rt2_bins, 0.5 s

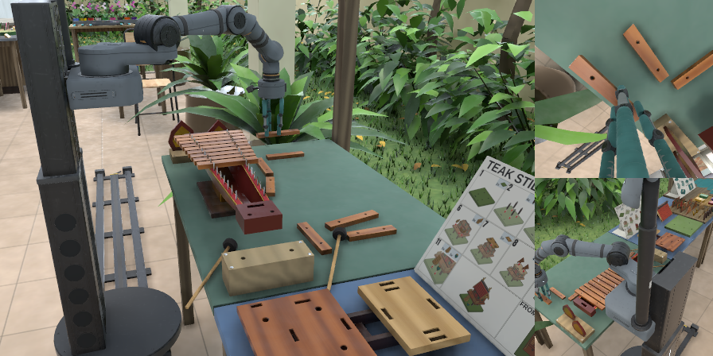R 642 221 77, 1 0 -100, 0 -100 0, 41. Base. Camera 83 -1492 614, 28 88 -38, 95 -30 0

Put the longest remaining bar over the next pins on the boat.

0 84 61 180 128 128 128 196 128 128 128
